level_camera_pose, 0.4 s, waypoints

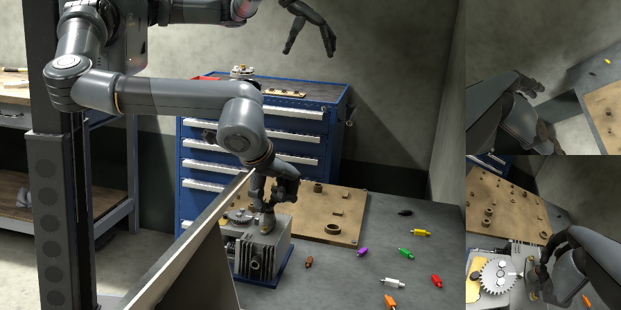R 93 413 905, 2 100 5, 75 -5 66, 2, tips 17 32 107, 25 59 108, 6 44 70, -13 40 62. L 212 160 1392, 0 100 0, -100 0 9, 96, tips 17 13 122, 29 -106 123, 6 -107 125, -18 -107 121. Base. Camera 522, 1 32 95, 100 -4 0
R523603476502600505575495566002t500500500i500500500m500500500r500500500 L553540598500600500400500509096t500500500i500500500m500500500r500500500 B500500500

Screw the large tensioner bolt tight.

R523604476504600502600496501000t501506498i499494497m500500495r500501496 B500500499
